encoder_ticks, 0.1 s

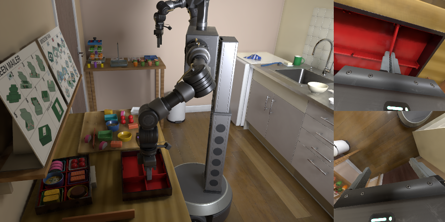R joints -9 127 12 122 -69 31 135, 364 -482 348, 0 0 -100, 0 100 0, 110. L joints 86 96 -119 84 -57 4 96, 239 723 30, 0 0 -100, -29 96 0, 3. Torso joints 818. Base. Camera 79 1567 753, 9 -90 -43, -99 -11 2
1951,3490,2183,3441,1258,2396,3582,110,3030,3142,692,3000,1398,2090,3135,3,818,0,0,2048

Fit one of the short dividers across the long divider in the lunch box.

1951,3490,2183,3441,1258,2396,3582,110,3027,3139,687,2997,1406,2092,3137,0,818,0,0,2048
